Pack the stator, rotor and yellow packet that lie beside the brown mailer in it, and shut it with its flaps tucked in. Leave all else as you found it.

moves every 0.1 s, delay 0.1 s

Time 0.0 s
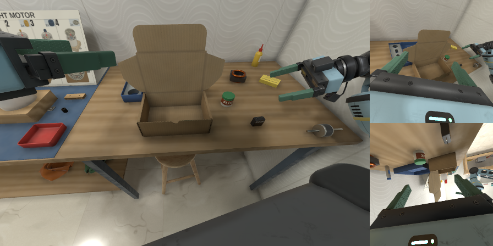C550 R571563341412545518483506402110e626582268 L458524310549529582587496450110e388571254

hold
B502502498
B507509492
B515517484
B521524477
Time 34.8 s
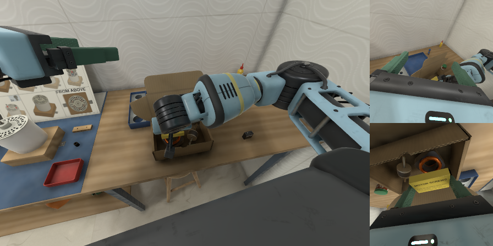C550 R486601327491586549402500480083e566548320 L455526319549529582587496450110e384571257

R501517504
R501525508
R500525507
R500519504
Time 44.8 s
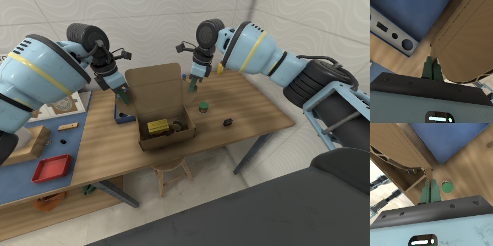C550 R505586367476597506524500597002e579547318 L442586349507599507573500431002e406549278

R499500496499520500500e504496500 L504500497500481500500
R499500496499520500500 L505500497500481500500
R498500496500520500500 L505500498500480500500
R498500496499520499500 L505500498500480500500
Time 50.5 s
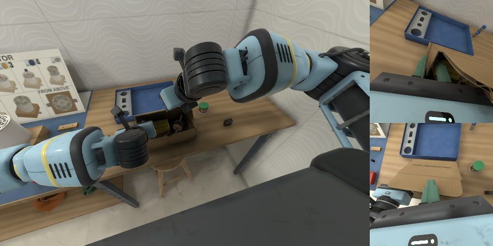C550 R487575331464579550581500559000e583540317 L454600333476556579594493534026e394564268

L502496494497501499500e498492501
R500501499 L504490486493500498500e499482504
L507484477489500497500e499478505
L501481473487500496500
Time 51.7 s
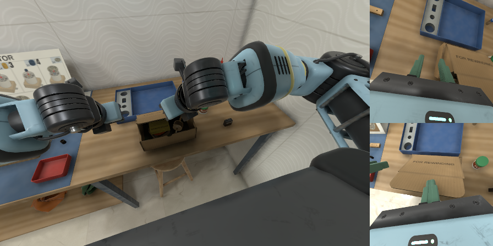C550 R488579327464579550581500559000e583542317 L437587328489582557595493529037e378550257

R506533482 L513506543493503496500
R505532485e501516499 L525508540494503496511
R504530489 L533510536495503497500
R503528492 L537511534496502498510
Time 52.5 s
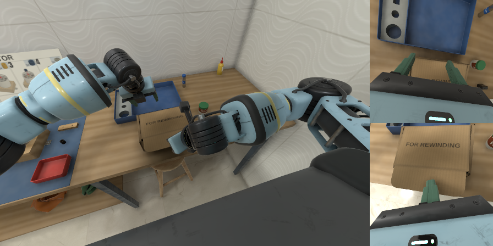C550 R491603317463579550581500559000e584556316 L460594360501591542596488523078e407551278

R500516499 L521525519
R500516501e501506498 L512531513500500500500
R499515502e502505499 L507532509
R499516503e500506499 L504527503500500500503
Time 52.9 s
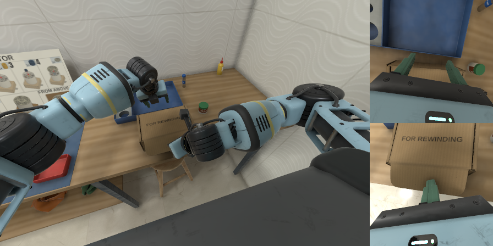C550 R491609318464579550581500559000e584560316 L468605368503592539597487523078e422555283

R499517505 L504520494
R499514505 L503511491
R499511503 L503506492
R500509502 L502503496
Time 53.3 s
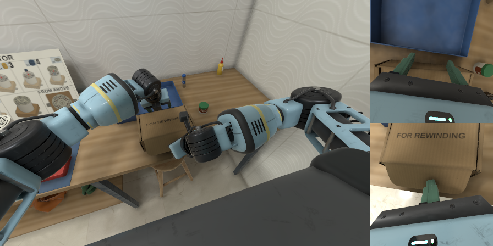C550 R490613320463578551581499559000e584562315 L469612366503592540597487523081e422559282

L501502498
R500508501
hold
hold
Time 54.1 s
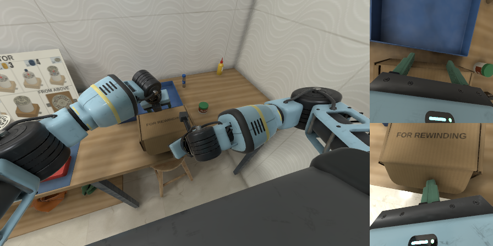C550 R490614320462578550580500561000e584562315 L469612366503592540596487523081e422559282

R497507508
R497504508
R497498508
R497491509
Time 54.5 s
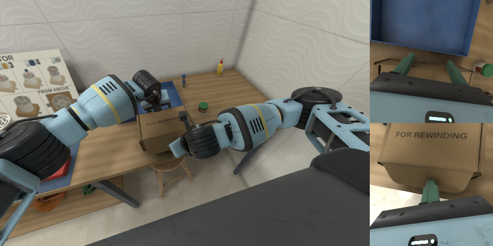C550 R489614321463579549579500561000e584562315 L469612366503592540596487524081e422559282

R496482510
R496475509e500482504
R496473510501500501500
R496472512
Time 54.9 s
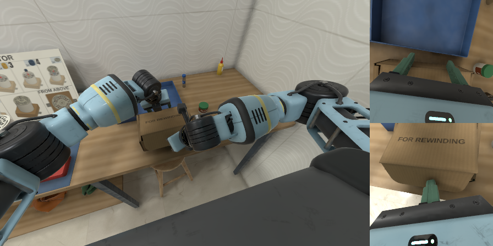C550 R489607322463580548579500561000e584558316 L469613366503592540596487524081e422559282

R495474515
R494477517
R494483516
R495488514
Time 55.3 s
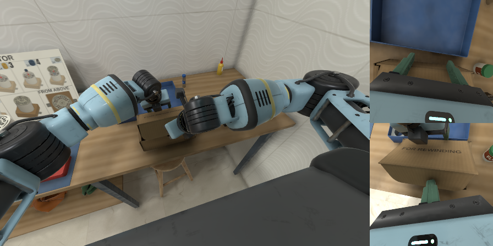C550 R487596328463579548580500561000e584551317 L469613366503592540596487524081e422559282

R496495511
R497500508
R498507504
R499512501
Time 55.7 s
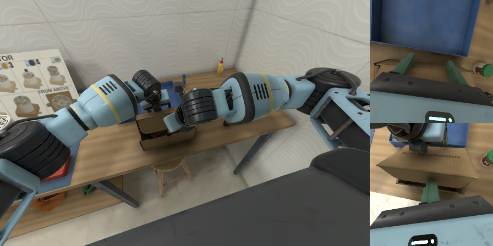C550 R487596331463579549580500561000e583551317 L469613366503592540596487524081e422559282

R500516498e500507499
R501518496e500507499
R501517496
R501516497
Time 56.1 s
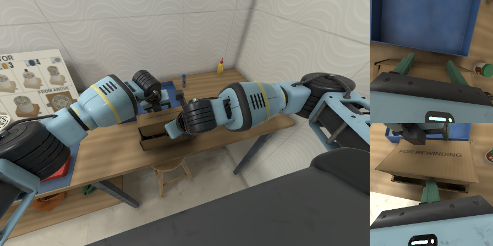C550 R487603329463579549579500561000e584554316 L469612365503592540596487523081e422559282

R500509499
hold
hold
R500500499
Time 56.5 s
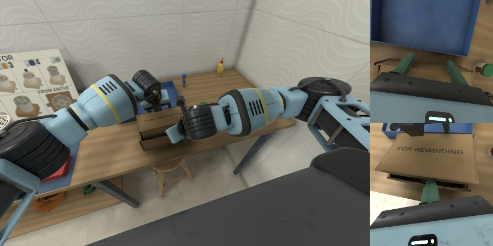C550 R487605328463579549579500561000e584556316 L469612365503592540596487523081e422559282

R501498496
R502490491
R503480489
R501469493 L500502501
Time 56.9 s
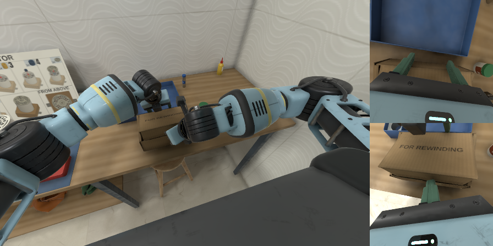C550 R488601324463579549579500561000e584555316 L470612365503592540596487523081e422559282

R498463501499500499500e496477503 L499499504
R492471514495501497500e490476504 L499486506
R487484524492501494500e484482505 L498470505
R486499525491501493500e481492505 L496463500
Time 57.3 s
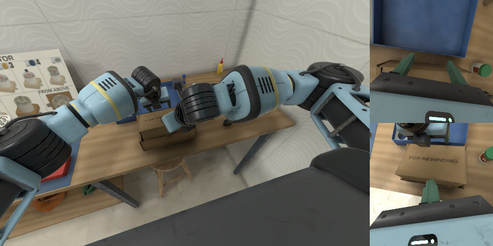C550 R486590328466582546580500560000e582548318 L469609367503592539597487523081e423558283

R488510520492500494500e482500503 L491462494
R494518508495500497500e491507501 L480466484
R500524496e499511500 L469474475
R503528491 L463482469
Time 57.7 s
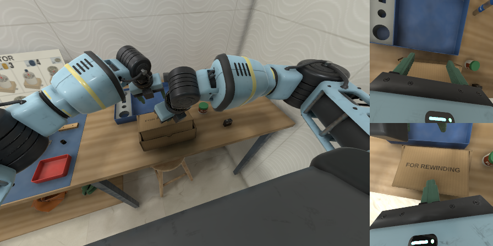C550 R483596334472589537580500559000e575547319 L463594363503592540597487522081e416550282

R502526492 L461482467
R502523495 L461483466
R501519497 L462486468
R501512498 L471490476
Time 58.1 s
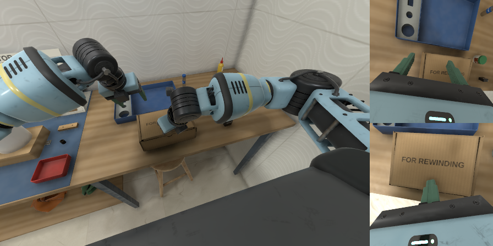C550 R483605331472588537580500559000e576552318 L447585349503592540597487522081e396548273

R500507499 L482494485e483494487
L493497493
hold
L500501500
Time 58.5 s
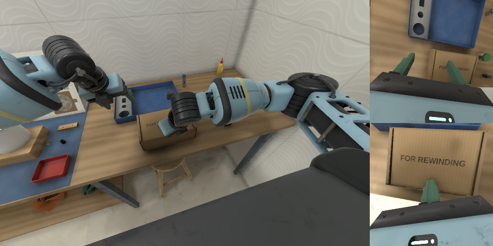C550 R483608331472588538580500559000e576554318 L440583343503592540597487522081e387547266

hold
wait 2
R501497499 L500500500
R502490497500500500510
R504477496500500500508
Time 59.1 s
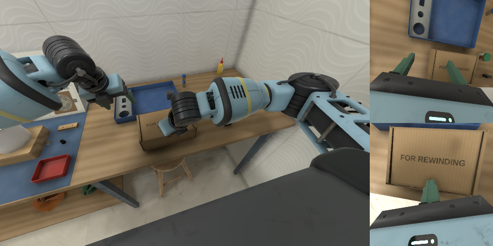C550 R484607330472588537580500560000e576554318 L440583343503592539597487523081e387547266

R509467497500500500525e508480500
R517467501e517479498
R524472505500500500537e524483495
R528476508
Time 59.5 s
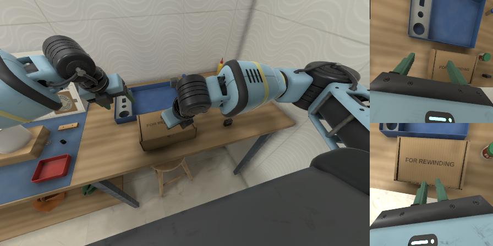C550 R489594330472588538580500560029e581547318 L440583343503592539597487523081e387547266

R528477509500500500528
R527478508
R526479507500500500512
R520483506
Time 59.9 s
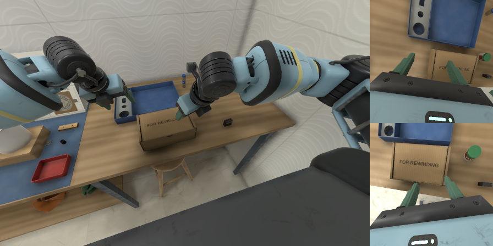C550 R501585333472588538580500560069e593543314 L440583343503592539597487523081e387547266

R512490504
R505496502
hold
hold
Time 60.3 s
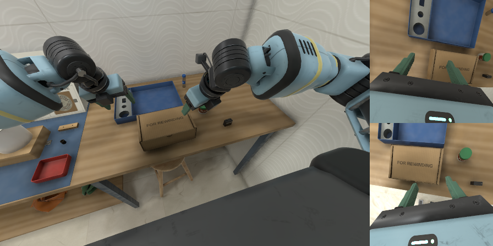C550 R506581335472588538580500560070e599541312 L440583343503592539597487523081e387547266

hold
hold
hold
hold
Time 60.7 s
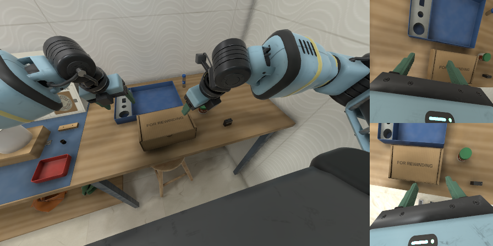C550 R506581335472588538580500559070e598541312 L440583343503592539597487523081e387547266

hold
hold
hold
hold
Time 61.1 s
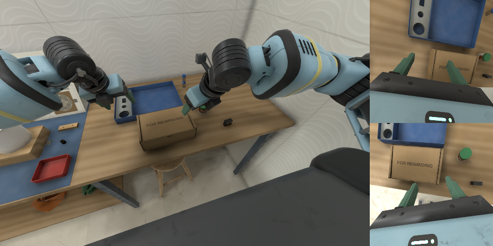C550 R506581335472588538580500559070e598541312 L440583343503592539597487523081e387547266

done
